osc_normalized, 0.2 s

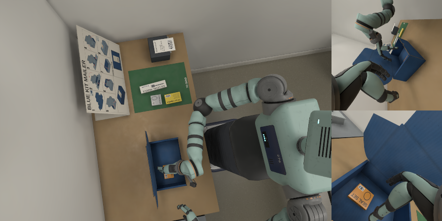R 500 27 102, 0 0 -100, 99 -11 0, 81, tips 13 -9 104, 18 85 106, 3 88 106. L 474 225 143, 47 -16 -87, -22 93 -29, 40, tips 13 -13 105, 18 -65 105, 3 -66 105. Base. Camera 516 -92 1209, -5 -15 -99, -98 18 2

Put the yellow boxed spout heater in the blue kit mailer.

[-0.027, -0.211, 0.056, -0.009, 0.003, -0.221, -1.00, 0.000, 0.000, 0.000, 0.000, 0.000, 0.000, 0.000, 0.000, 0.000, 0.000, 0.000, 0.000, 0.000, 0.000, 0.000, 0.01, 0.000, 0.000, 0.000, 0.000, 0.000, 0.000, 0.000, 0.000, 0.000, 0.000, 0.000, 0.000]
